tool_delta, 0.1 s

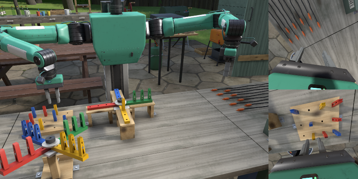R -388 470 843, 0 100 0, -97 0 -23, 29. L 451 371 942, 0 100 0, -42 0 -91, 68. Base. Camera 566, -1 44 90, 100 1 0

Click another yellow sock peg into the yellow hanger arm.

R500501514 L500500500500500500500 B500500500
